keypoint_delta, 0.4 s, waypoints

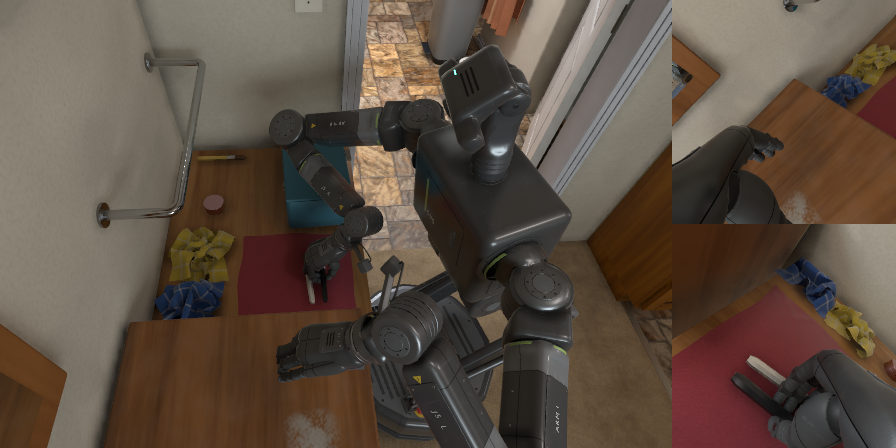R 1 1001 579, 5 100 1, -98 5 -18, 11, tips 15 33 124, 20 60 125, 4 59 125, -13 57 122, -28 57 109. L 3 705 254, 0 100 0, 99 0 -11, 96, tips 15 12 123, 21 -106 124, 4 -106 125, -13 -107 122, -28 -104 102. Base. Camera 1021, 3 80 60, 100 -3 0

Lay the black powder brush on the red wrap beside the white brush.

R500501500505500500496500499t500499500i500502500m500502500r500502500l500502500 L500500500500500500500500500 B500500500
